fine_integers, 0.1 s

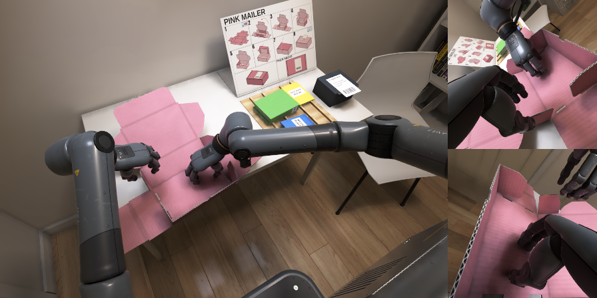R 545 89 798, 1 1 -100, 25 97 1, 45, tips 17 14 123, 26 77 124, 6 76 124, -13 41 62. L 588 256 900, 18 1 -98, -10 100 -1, 38, tips 17 -20 124, 26 -74 125, 6 -74 125, -15 -74 121. Base. Camera 167 225 1501, 52 -28 -81, -48 -88 0
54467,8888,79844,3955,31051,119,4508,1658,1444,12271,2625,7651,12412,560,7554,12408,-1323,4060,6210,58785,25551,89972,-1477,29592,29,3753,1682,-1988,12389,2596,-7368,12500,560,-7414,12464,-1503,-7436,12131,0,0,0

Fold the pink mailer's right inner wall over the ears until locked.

54384,8668,78044,3975,31118,430,3020,1746,1964,12324,2600,7642,12429,560,7591,12427,-1321,4059,6232,59089,25650,89563,-1482,29630,21,3782,1691,-1963,12390,2611,-7374,12499,560,-7434,12459,-1528,-7455,12127,0,0,-3
